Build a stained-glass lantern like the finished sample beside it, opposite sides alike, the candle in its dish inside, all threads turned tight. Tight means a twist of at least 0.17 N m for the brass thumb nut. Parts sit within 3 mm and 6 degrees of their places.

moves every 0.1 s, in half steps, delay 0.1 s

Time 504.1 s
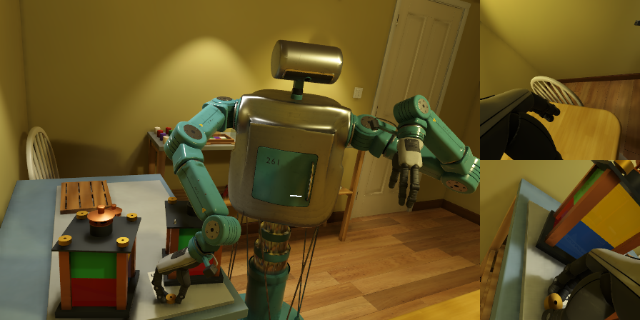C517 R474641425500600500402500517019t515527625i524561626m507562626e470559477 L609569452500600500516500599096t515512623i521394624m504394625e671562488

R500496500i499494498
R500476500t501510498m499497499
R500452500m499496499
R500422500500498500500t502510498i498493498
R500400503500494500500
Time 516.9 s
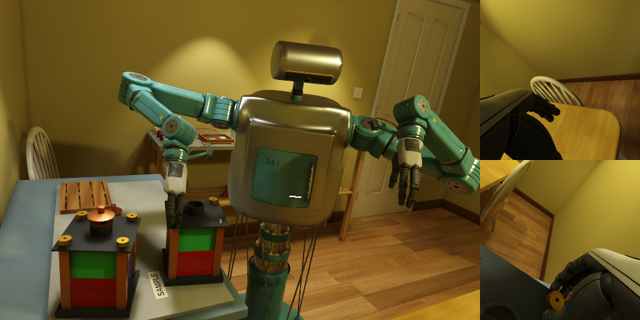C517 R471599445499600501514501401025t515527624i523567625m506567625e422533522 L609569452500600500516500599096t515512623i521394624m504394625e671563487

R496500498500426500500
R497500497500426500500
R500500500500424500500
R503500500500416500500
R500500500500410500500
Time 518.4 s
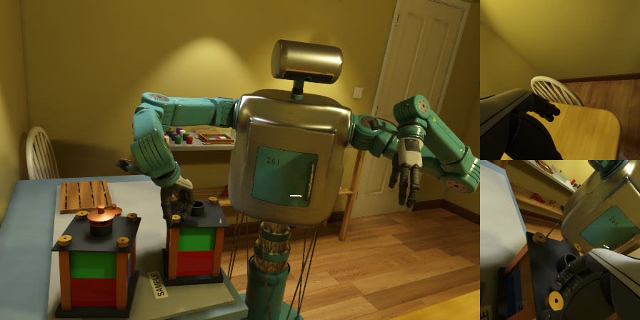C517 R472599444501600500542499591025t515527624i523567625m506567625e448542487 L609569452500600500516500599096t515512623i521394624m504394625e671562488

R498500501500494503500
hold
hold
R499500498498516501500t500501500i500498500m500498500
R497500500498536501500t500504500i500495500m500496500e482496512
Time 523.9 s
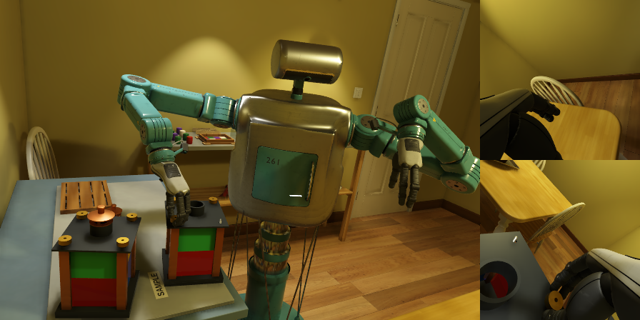C517 R471598445500600501564501423024t515527624i524566625m507566625e421536523 L609569452500600500516500599096t515512623i521394624m504394625e671562488

R502500499500408500500
R502500499500402500500e532514429
R503500500500396500500
R503500500499394498500e552510418
R500500500500394500500m500501500
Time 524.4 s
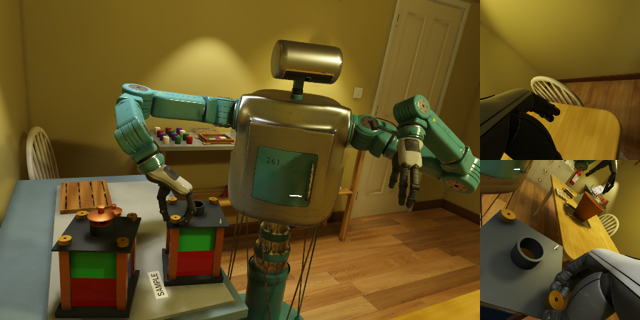C517 R471598444499600500600501498025t515527624i524567625m507566625e428541508 L609569452500600500516500599096t515512623i521394624m504394625e671562488

R500500500498392501500e569500420
R500502500500392503500
R500500500500392503500
R498500501500398503500e558494454
R497500500500434503500
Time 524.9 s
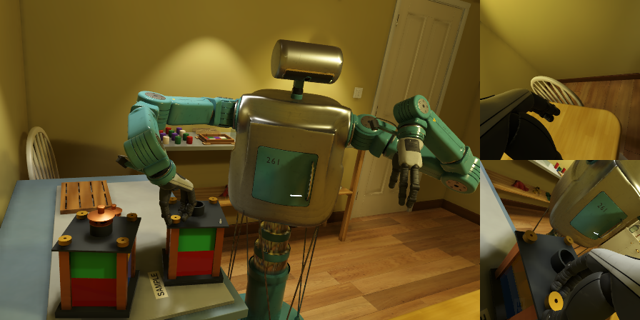C517 R472598445501600500557500582025t515527624i524567625m507567625e445542489 L609569452500600500516500599096t515512623i521394624m504394625e671562488

R497500500500474503500
hold
hold
hold
hold
R500500500500516500500t500505500i500496500m500496500
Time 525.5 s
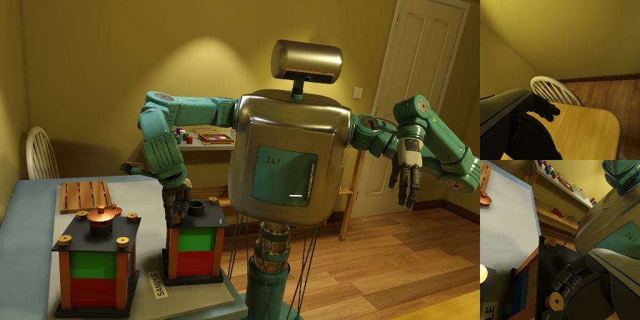C517 R471598445500600500530500595025t515527624i524567625m507567625e450541486 L609569452500600500516500599096t515512623i521394624m504394625e671562488

R500500500500536500500
R499500498500566500500t500502500i500496500m500496500
R500500500500590500500i500501500m499500500e448498543
R498500501500604500500t501504499i499499500m499499500
R500500500500606500500t501509498i499497499m500497499
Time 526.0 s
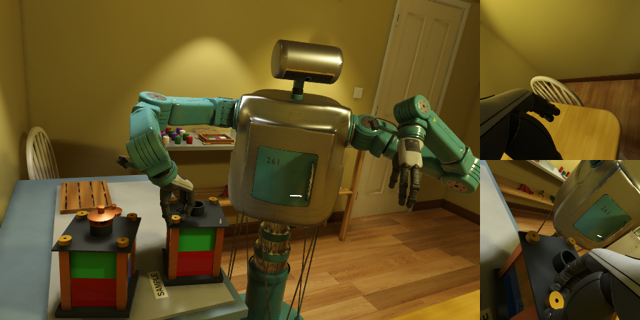C517 R471599444499600500568501573021t514528624i524564625m507564625e443542491 L609569452500600500516500599096t515512623i521394624m504394625e671562488

R500500500499606498500t501510497i499496499m500495498e431494583
R500498500499608498500
R500498500499608498500t501509498i499495499m500495498
R500498500499604498500e458484578
R500498500499596498500
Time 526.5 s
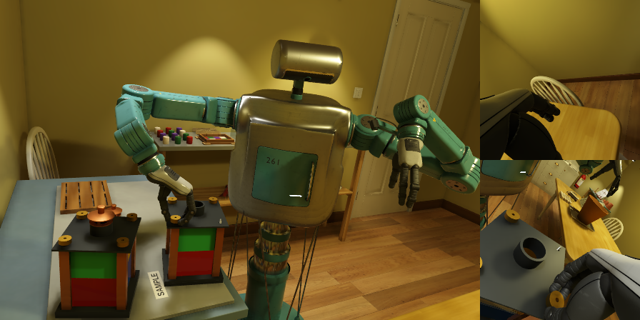C517 R471599445499600500599501483018t515531624i524564625m506564625e426540512 L609569452500600500516500599096t515512623i521394624m504394625e671562488

R499500498500588500500
R499500498500582500500
R500500500499578498500
R500500500499574498500e493500514
R500500500500576500500e496518501 Le500500500
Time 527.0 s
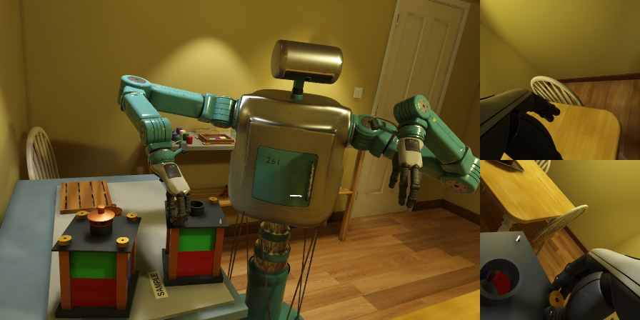C517 R471599445499600500556501417018t515531624i524563625m507564625e421535524 L609569452500600500516500599096t515512623i521394624m504394625e671562488

R499500498500584500500e501530486 Le500500500
R497498497500592500500
R497500497500600500500
R499500498498604501500
R499498498498606501500
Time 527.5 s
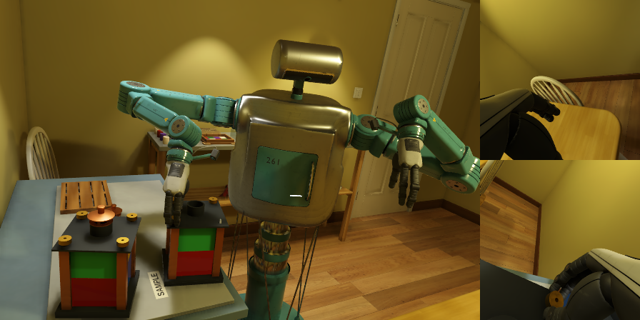C517 R471599445500600501481501402018t515531624i524563625m507564625e423539518 L609569452500600500516500599096t515512623i521394624m504394625e671562488

R499500498500608500500e557480415
R497500500500608500500 Le500500500
R497500500500608503500e567484424
R499500498501608502500e573466432
R497500500501608502500e574452445
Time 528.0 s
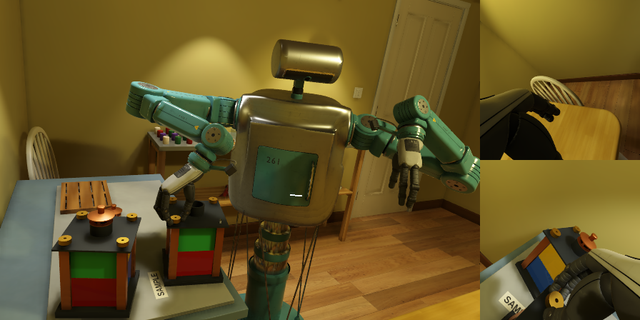C517 R472599444501600500408501462018t514530624i524563625m507563625e437536497 L609569452500600500516500599096t515512623i521394624m504394625e672562488

R498500501500608500500e570456456
R498498501500596500500e554472468
R498498501500558500500
hold
hold
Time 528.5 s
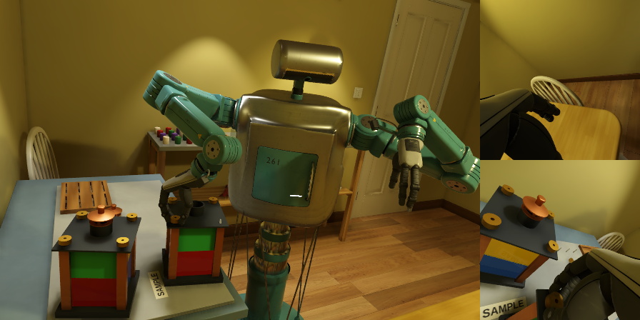C517 R471599444501600500410501544018t514530624i523562625m507563625e453528487 L609569452500600500516500599096t515512623i521394624m504394625e671562488

Rt502510497i500497499
R498500501500484500500t501505499i500498500m500498500
R498500501500464500500t499500500i499500500m500501500
R497498500498434501500t499499500i500501500
R497500500500408500500t499499500i500502500m500502500e464476535
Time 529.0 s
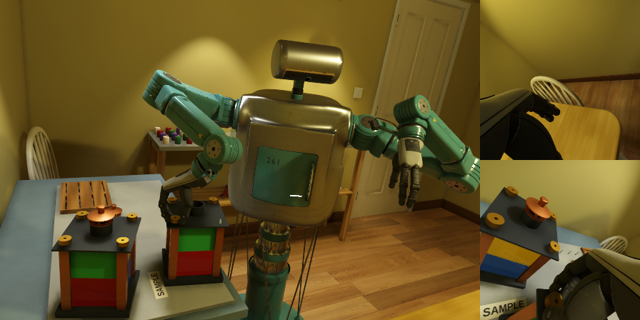C517 R471599444501600500406500534019t515529625i524563626m507563625e452527487 L609569452500600500516500599096t515512623i521394624m504394625e671562488

R500500500500394500500t499499500i500503500m500503500
R501500502500392500500m500502500
R500500500500392500500e435494566
R500500500500392500500t500500499
R501500502500392497500e427532584
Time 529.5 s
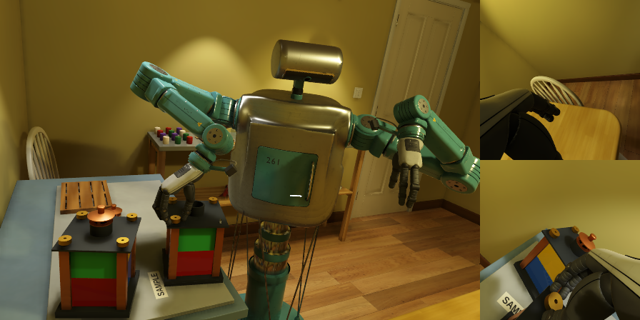C517 R471599444500600500417500445025t514527625i523566625m507566625e439524500 L609569452500600500516500599096t515512623i521394624m504394625e671562488

R500500500500394497500
R500500500499396498500e441546585
R500500500499398498500
R498500501500406500500t501500500
R499498498500416500500m500501500
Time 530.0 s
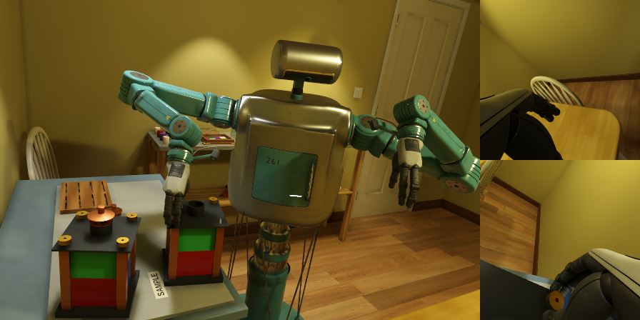C517 R472599445500600501499501400025t514527624i523566625m507566625e422533520 L609569452500600500516500599096t515512623i521394624m504394625e671562488

R499500498499422498500
R499500498499426498500
R499500498500426500500e504508486
R499500498500424500500
R502500499500416500500
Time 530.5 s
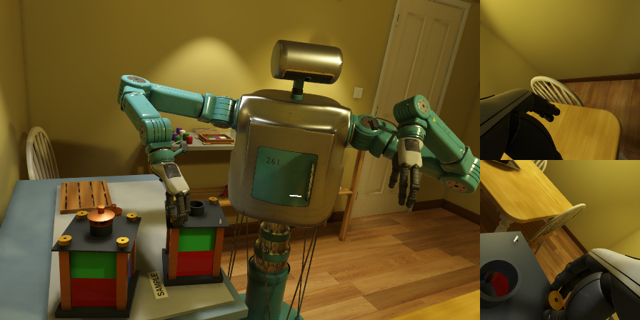C517 R471599445499600501565501424025t515527624i523566625m507567625e421536523 L609569452500600500516500599096t515512623i521394624m504394625e671562488

R501500502500408500500
R500500500500400500500i501500500e532514432
R500500500500394500500
R502500499500392500500e555510416
R502500499500392500500
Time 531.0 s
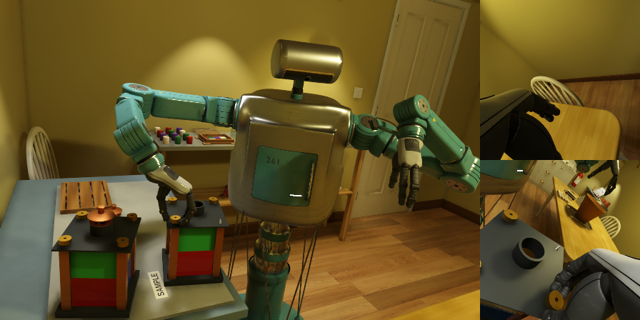C517 R471598444499600500600501500025t515527624i524566625m507567625e428540508 L609569452500600500516500599096t515512623i521394624m504394625e671562488

R500500500500392500500e569504423
R500500500500392503500
R500500500500392503500e569494443
R500502500500398503500
R497500500500432503500
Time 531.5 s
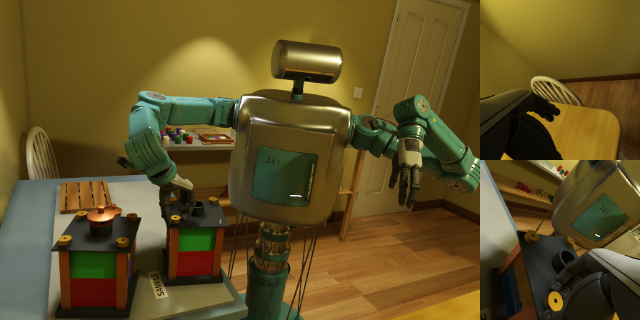C517 R472598444501600500554500584025t515527624i524566625m507567625e446542489 L609569452500600500516500599096t515512623i521394624m504394625e671562488

hold
hold
hold
R500500500500516500500t500501501i500497500m500499501
R500500500500536500500t500504501i500494500m500496501
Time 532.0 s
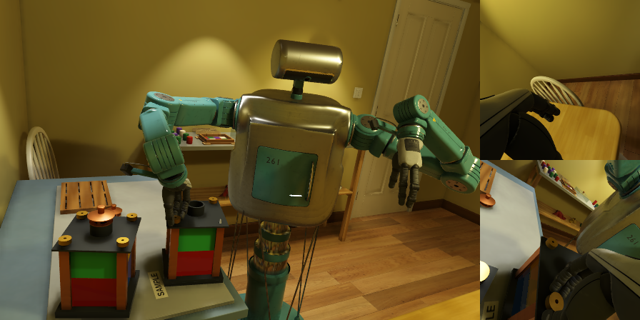C517 R471598444500600500527500596025t515527624i524566625m507567625e450541486 L609569452500600500516500599096t515512623i521394624m504394625e671562488

R498502501500566500500t500504500m500495500e467498522
R500502500500592500500t500506500m500494500
R500500500500604500500t501505499i499498499m500499499
R500500500500606500500t501508498i499497499m499497498e431496570
R499500498500606500500t502511496i498495498m499496497
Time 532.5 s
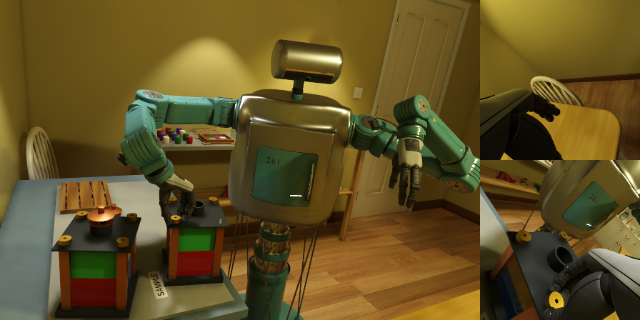C517 R471599445499600500580500560019t515529625i525562626m507564626e439542494 L609569452500600500516500599096t515512623i521394624m504394625e671562488

R499498498500608500500
R500498500499608498500t501511497i499493498m500494498e445486587
R500498500499606498500
R499498498499596498500
R499498498498588501500
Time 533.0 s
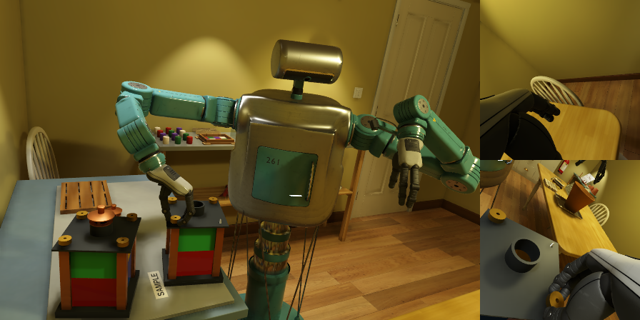C517 R471599445499600501594501467018t515530624i524562625m506564625e424539515 L609569452500600500516500599096t515512623i521394624m504394625e671562488

R499500498498582501500e491472536 Le500498500
R499500498499576498500
R500498500500572497500e493500516
R500500500502574499500e494522505 Le501498502
R499500498501580502500e498530491 Le501496502
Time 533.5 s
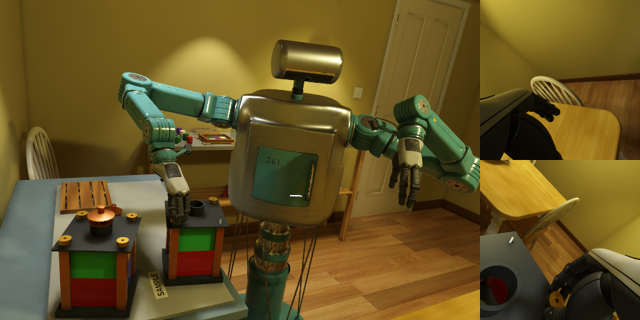C517 R472599445500600501548500412018t515530624i525562625m506564625e421535524 L609569452500600500516500599096t515512623i521394624m504394625e672562488

R499498498498588501500
R499498498498596501500
R499498498500604500500
R499498498500608500500
R499500498500608500500e554484414
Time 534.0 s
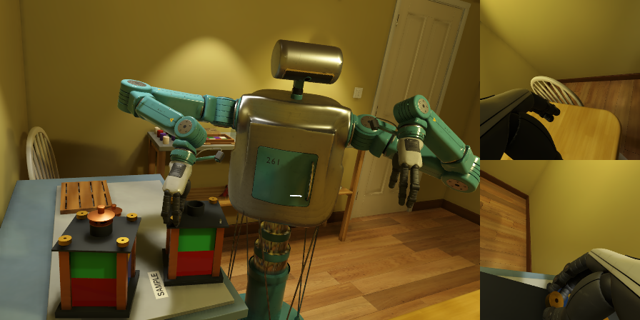C517 R472599445500600501467501406018t515530624i525562625m506563625e424538515 L609569452500600500516500599096t515512623i521394624m504394625e672561488

R497498500498608501500e563480417 Le497506497
R497498500500608503500
R497500500501608502500e566486432
R498500501500606500500e571458444
R498498501500606500500e570456453
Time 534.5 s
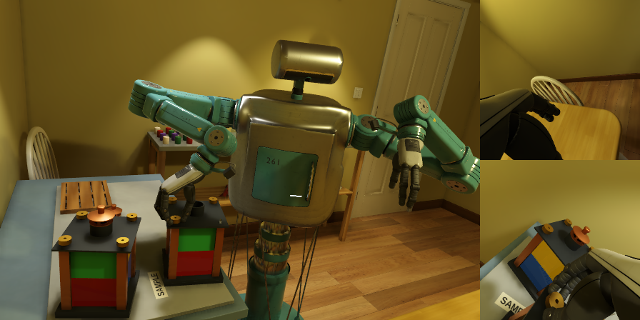C517 R471599444501600500403501476018t515529625i525561625m506563625e440534494 L609569452500600500516500599096t515512623i521394624m504394625e671562488

R498498501501602502500e563466461
R498498501501568502500
R498498501498526501500
Rt502510498i498495499m500496499
R500498500500500500500t502512497
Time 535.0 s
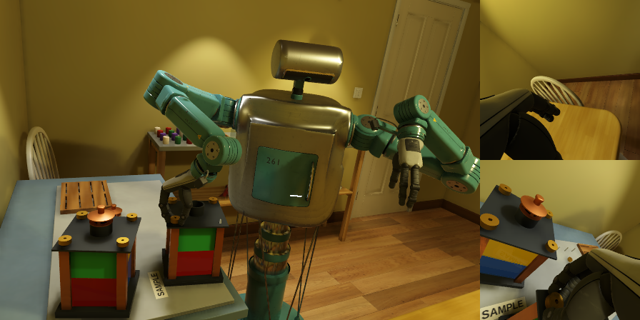C517 R471599444500600500410500544018t514529625i525561625m506563625e453528486 L609569452500600500516500599096t515512623i521394624m504394625e671562488

hold
Ri499494498
R498500501500496500500t502510497i499495498
R498500501500486500500t501504499i500498499m500499499e497492505
R498498501500468500500t500499500i500501500m500501500
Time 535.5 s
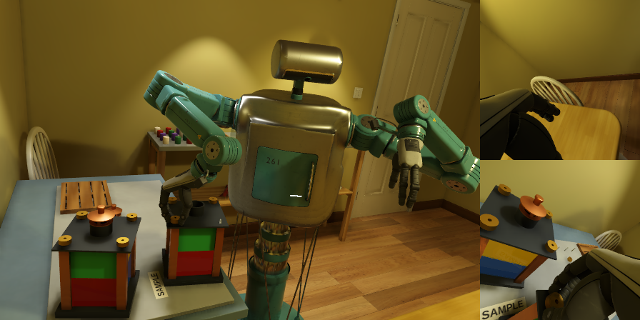C517 R471599444500600500410500543018t515529625i524561626m506563626e453528486 L609569452500600500516500599096t515512623i521394624m504394625e671562488

R498498501500438500500i500502500m500502500
R500500500500410500500t499499500i500502500m500502500e466476534
R500500500500396500500t499498500i500503500m500503500
R500500500500392500500t499497499i500503500m500503500
R500500500502392499500
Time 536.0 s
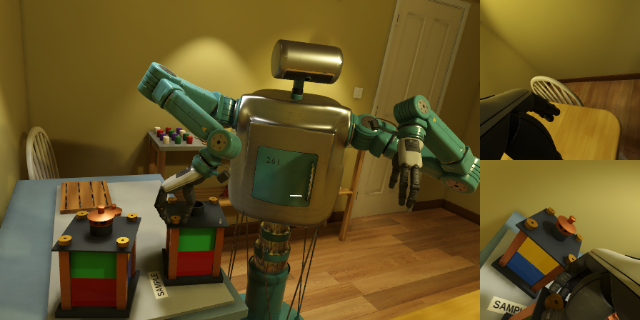C517 R471598444500600500402500482023t515526625i524564626m506565625e446523493 L609569452500600500516500599096t515512623i521394624m504394625e671562488

R501500502502392499500t500500499i500503500
R501500502499392498500t500501500i500501500e425530585
R500500500499392498500t501502501e428552588
R498500501500396500500
R497500500500400500500t500501500
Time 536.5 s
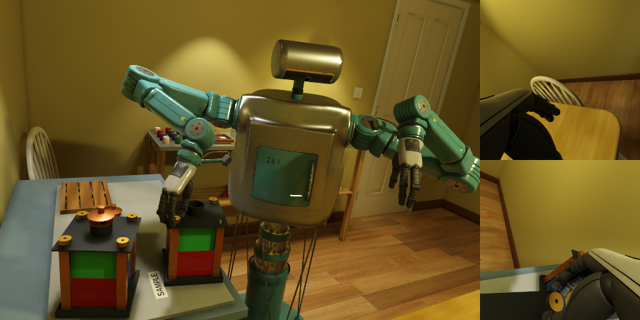C517 R472599444500600501462500407027t515526624i524567625m506567625e427529513 L609569452500600500516500599096t515512623i521394624m504394625e672562488

R499500498502408499500
R499500498500418497500
R497500500499424498500
R497500500500426500500
R499500498500426500500
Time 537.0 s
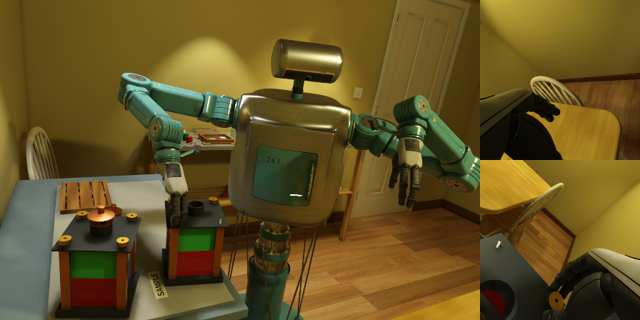C517 R471599445500600501542501409026t515527624i524567625m506567625e421534524 L609569452500600500516500599096t515512623i521394624m504394625e672562489

R502500499500424500500
R500500500500416500500
R500500500500406500500
R503500500499398498500e532516429
R503500500499392498500
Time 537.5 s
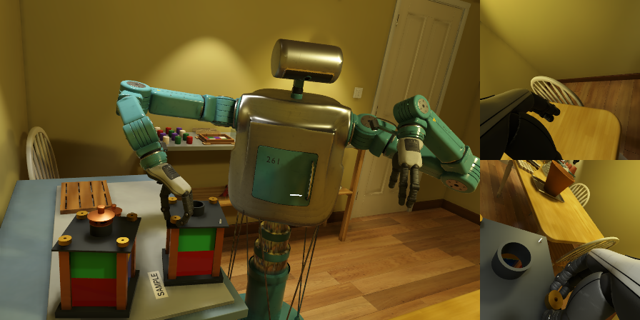C517 R471598444499600501592501462026t515527624i524567626m506567625e423539516 L609569452500600500516500599096t515512623i521394624m504394625e672562489

R502500499500390500500
R500500500500392500500e565502415
R500500500498392501500
R500500500498390501500
R500502500500390503500e570498440
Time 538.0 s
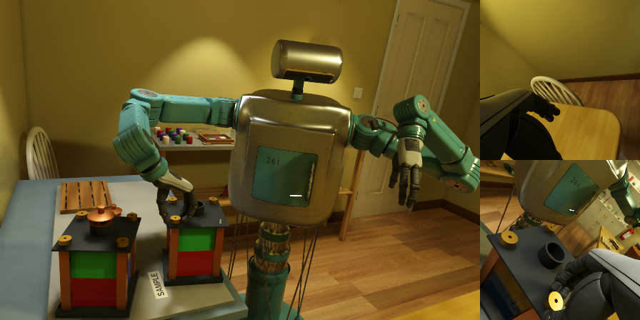C517 R471598444501600500582499557026t515527624i524567626m506567625e438542495 L609569452500600500516500599096t515512623i521394624m504394625e671562488

R500500500500392503500
R499498498500424503500
R497500500500466503500
hold
hold
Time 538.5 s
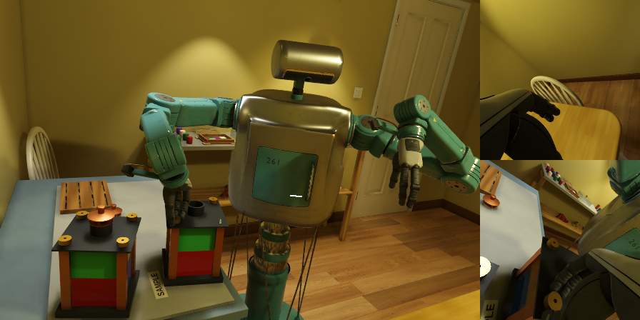C517 R471598444501600500522500598026t515527624i524567626m506567625e451542485 L609569452500600500516500599096t515512623i521394624m504394625e671562488

R500500500498516501500t500501500i500498500m500498500
R500500500498536501500t500505500i500495500m500495500
R500500500500566500500i500495500m500495500e469498523
R500500500500594500500t500505500i500495500m500495500
R500500500500606500500t501503499i500499499m500499499
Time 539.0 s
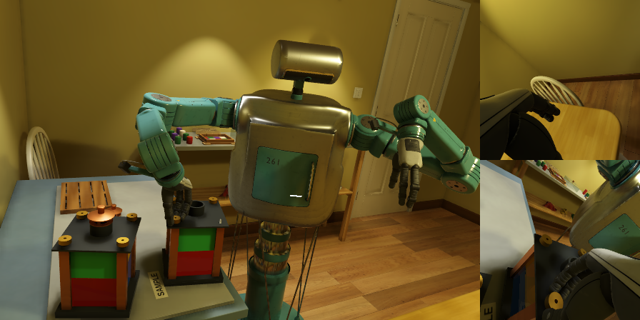C517 R471598444500600500546500589020t514529625i524563626m506564626e447542488 L609569452500600500516500599096t515512623i521394624m504394625e671562488

R498500501500608500500t502507498i499497499m500497498e429498569
R499500498500610500500t502510497i499496498m500496497
R500500500499610498500e435490585
R498500501499608498500t502510497i499494498m499494498
R500498500499606498500
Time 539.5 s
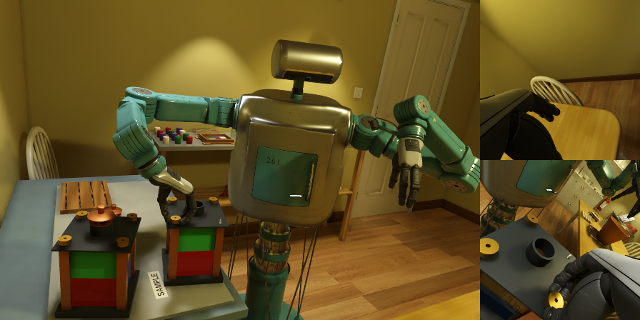C517 R471599444499600500600501509018t515530624i524563625m507563625e429541505 L609569452500600500516500599096t515512623i521394624m504394625e671562488

R500498500499600498500e466482569
R500500500499592498500t501509498e479468556 Le497502497
R500500500500584500500
R500498500500578500500
R500500500499574498500e494494518
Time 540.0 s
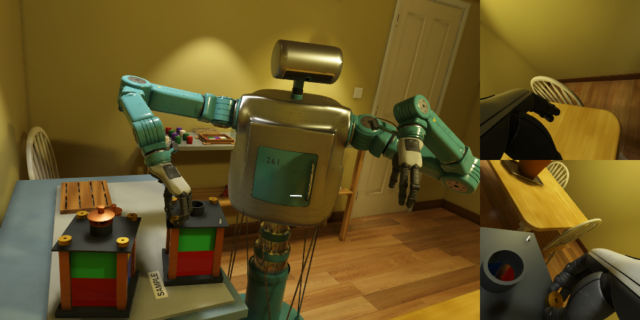C517 R471599445499600501570501429018t515530624i524563625m506563625e421535522 L609569452500600500516500599096t515512623i521394624m504394625e671562488

R500500500499574498500e492516509
R500500500500580500500e498524494 Le500498500
R499500498500586500500
R499498498500594500500
R499498498500604500500
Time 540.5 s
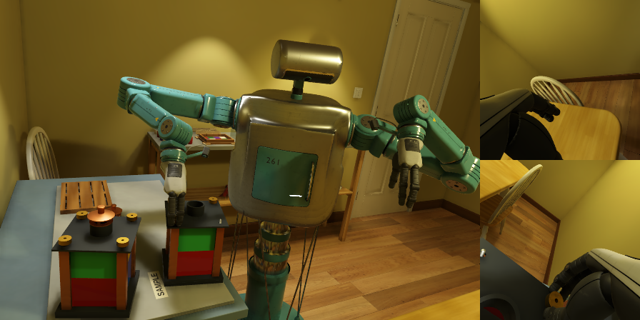C517 R471599445500600501506501400018t515530624i524563625m506563625e421537522 L609569452500600500516500599096t515512623i521394624m504394625e671562488

R499500498498608501500e547482415
R499500498498610501500
R499498498500610500500
R499498498500610500500t501511497m501496499e567492421
R498500501501610502500e568488431 Le502496506
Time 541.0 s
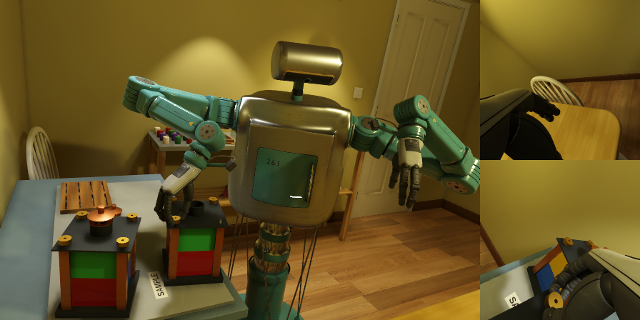C517 R471599444501600500421501439018t515529624i524562625m506562625e433534502 L609569452500600500516500599096t515512623i521394624m504394625e671563487

R500500500501610502500e573472440
R499500498501608502500e569470451 Le500504497
R498500501500604500500e559472464
R498500501500568500500
R500498500500526500500
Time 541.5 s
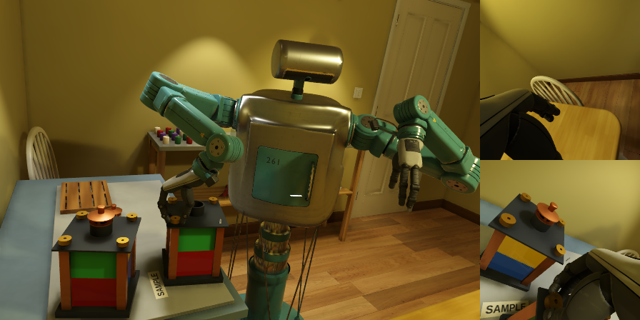C517 R471599445500600500406500533018t514529624i524562625m507562625e451528487 L609569452500600500516500599096t515512623i521394624m504394625e672562488

hold
hold
R500500500500484500500t502509498i499497500m499497499
R497500500500464500500t501503500i500499500m500499500
R497500500499434498500t500499500i500500499m500501500
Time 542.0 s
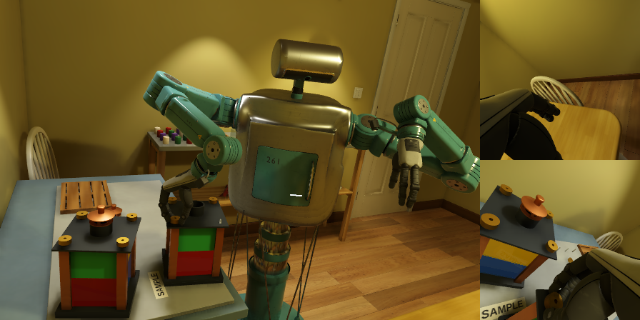C517 R471599444500600500408500540018t514530624i524562625m507563625e452528487 L609569452500600500516500599096t515512623i521394624m504394625e672562489

R497500500499406498500t499499500i500501500e461476537
R500500500500392500500t499499500i500502500m500502500
R501500502500388500500t499499499i500503500m500503500
R500500500500388500500i500502500e434494570
R501500502500390500500e427518578
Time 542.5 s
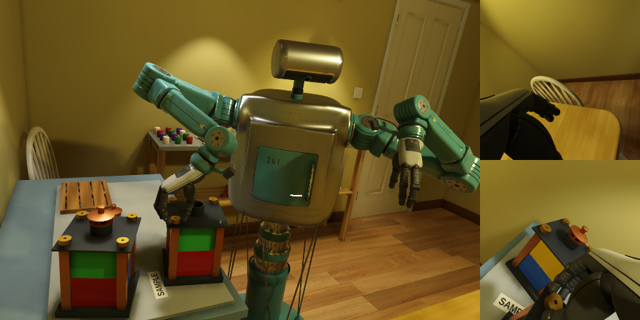C517 R471598444500600500409500459023t515527625i524564625m507565626e441524497 L609569452500600500516500599096t515512623i521394624m504394625e672562488

R501500502502390499500
R498500501502390499500m500501500
R497500500499396498500t500501500i500501500
R500500500499404498500
R499500498500412497500e482512541
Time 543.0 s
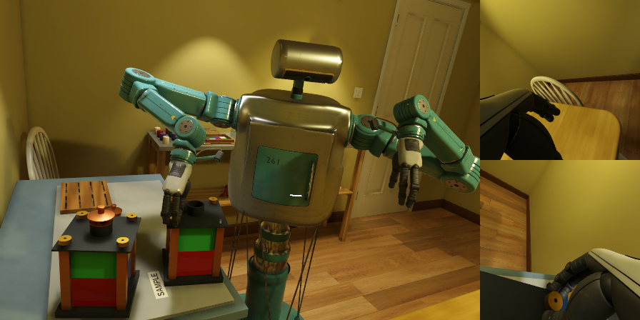C517 R471599445499600501486501401025t514526624i524565625m507567626e424530518 L609569452500600500516500599096t515512623i521394624m504394625e672562488

R499500498499422498500
R499500498500428500500
R499500498500428500500
R499498498500426500500
R497500500500426500500i500501500
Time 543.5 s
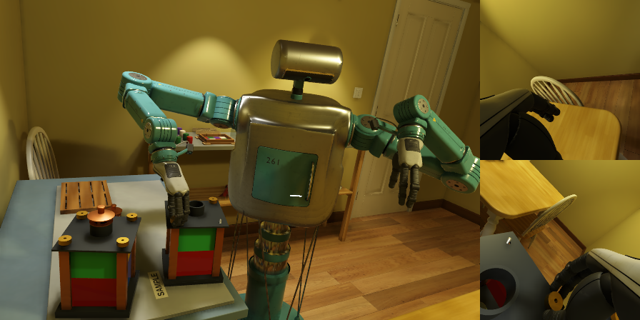C517 R471599445500600501556501417025t515527624i524566625m507567626e421533523 L609569452500600500516500599096t515512623i521394624m504394625e672562488

R500500500500418500500
R503500500500404500500
R503500500499394498500e534518428
R502500499499390498500
R502500499500390500500e560508409
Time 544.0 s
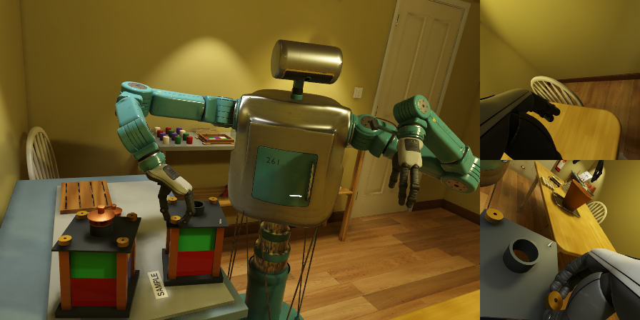C517 R471598445500600500599500483025t515527624i524567625m507567626e426540512 L609569452500600500516500599096t515512623i521394624m504394625e672562488

R500502500501388502500
R500500500498388501500e572502420
R500502500498388501500
R500500500500388503500e571496441
R500500500500388503500
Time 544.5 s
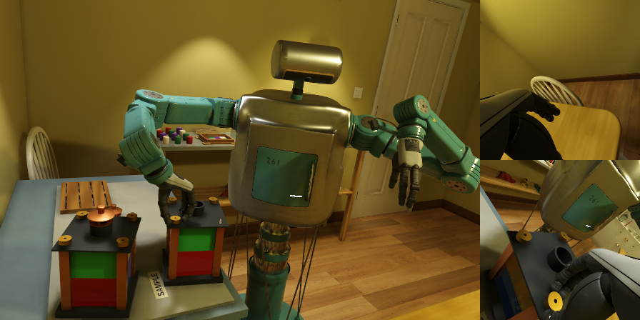C517 R471598444501600500565499576025t515527624i524567625m507567626e443542491 L609569452500600500516500599096t515512623i521394624m504394625e671562488

R497500500498388504500e545488470
R497500500498388504500e531476485
R499498498500410503500e524466491
R500498500501452502500
R500500500500486500500
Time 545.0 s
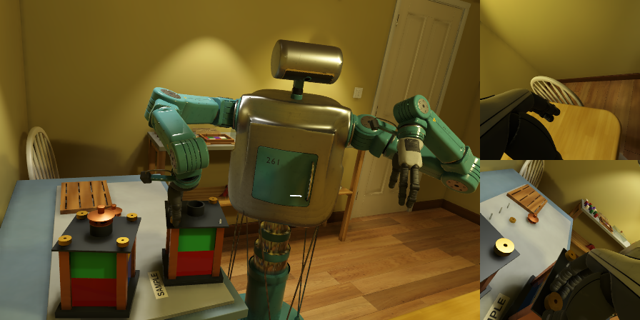C517 R471598444500600500474500597025t515527624i524567625m507567626e454537483 L609569452500600500516500599096t515512623i521394624m504394625e672562488

hold
hold
R500500500500516500500t500504500i500496500m500494499
R500500500500536500500
R500502500500568500500i500496500e489510506
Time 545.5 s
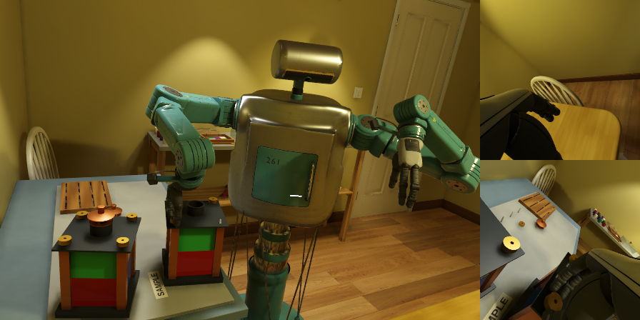C517 R471598444500600500472500596024t515528624i524566625m507566626e455537483 L609569452500600500516500599096t515512623i521394624m504394625e672562488

R498502501500596500500t501500500i499500500m499500500
R497500500500610500500t502504499i499499500m500498499e461510525
R497500500500612500500t502508498i499497499m500496498
R500500500500612500500t501510497i500496499m500495498e435498551
R500500500500612500500
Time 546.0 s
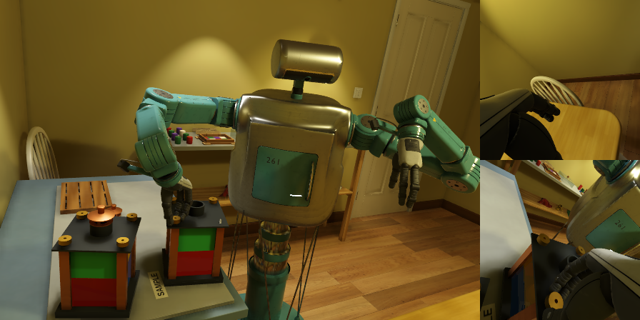C517 R471598444500600500553501585019t515530624i524564625m507564625e447539488 L609569452500600500516500599096t515512623i521394624m504394625e672562488

R500498500500612500500t501509498i499496499m499494498e426492580
R500498500499612498500
R500500500499612498500e437484591
R500500500499612498500
R500500500497604500500
